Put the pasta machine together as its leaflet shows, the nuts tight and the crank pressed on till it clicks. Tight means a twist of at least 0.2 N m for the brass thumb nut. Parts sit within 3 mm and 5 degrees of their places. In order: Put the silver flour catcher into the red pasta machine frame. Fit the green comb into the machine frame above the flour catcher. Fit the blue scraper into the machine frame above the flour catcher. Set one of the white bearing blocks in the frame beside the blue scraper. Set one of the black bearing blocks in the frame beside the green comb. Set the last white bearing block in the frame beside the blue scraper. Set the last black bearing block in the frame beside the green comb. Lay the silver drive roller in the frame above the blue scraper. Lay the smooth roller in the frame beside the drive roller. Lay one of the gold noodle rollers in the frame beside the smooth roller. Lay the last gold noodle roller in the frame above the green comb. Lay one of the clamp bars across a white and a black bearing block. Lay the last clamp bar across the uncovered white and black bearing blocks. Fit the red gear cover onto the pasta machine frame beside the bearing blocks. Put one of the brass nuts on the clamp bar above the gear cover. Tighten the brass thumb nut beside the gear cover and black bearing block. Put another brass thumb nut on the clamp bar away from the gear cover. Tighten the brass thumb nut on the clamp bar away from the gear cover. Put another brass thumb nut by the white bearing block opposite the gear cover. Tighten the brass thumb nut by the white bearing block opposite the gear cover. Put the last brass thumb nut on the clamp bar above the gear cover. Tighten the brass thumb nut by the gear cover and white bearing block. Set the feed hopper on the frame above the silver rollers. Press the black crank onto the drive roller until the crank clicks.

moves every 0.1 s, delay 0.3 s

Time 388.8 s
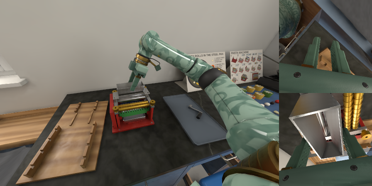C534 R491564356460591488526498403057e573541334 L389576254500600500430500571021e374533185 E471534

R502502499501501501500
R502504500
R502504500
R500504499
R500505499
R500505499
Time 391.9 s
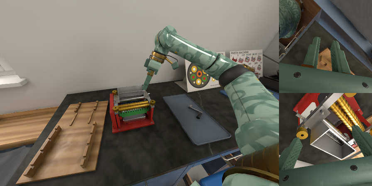C534 R515564356468595492466481408094e591537327 L389576254500600500430500571021e374533185 E471534

R542518501493530493500
R542518500493530493500
R543519500494531493500
R542519500495531493500
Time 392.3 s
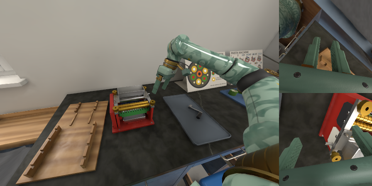C534 R532572356475597495428478435094e603538320 L389576254500600500430500571021e374533185 E471534

R543519500495531493500
R542519500495531493500
R542519500496531494500
R542518500497531494500
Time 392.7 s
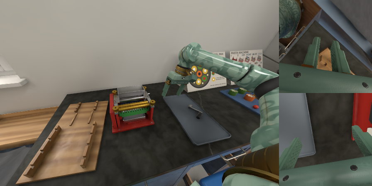C534 R553581356484599496403484481094e612541311 L389576254500600500430500571021e374533185 E471534

R543518500498531494500
R542518500499531494500
R542519500499531494500
R538517500499529494500
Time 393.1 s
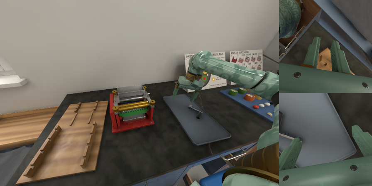C534 R570589356492600498404492527094e619543303 L389576254500600500430500571021e374533185 E471534

R534515500499526495500
R526511500500519496500
R518507500500513497500
R510503500
